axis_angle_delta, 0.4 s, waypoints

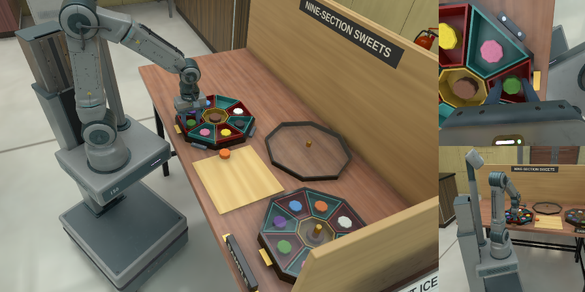R 243 271 31, 0 0 -100, -43 -90 0, 43. Base. Camera 914 -368 790, -46 56 -69, 75 66 3

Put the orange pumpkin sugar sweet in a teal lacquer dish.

position: 0.2 0.0 2.4
base: 0.0 0.0 0.0
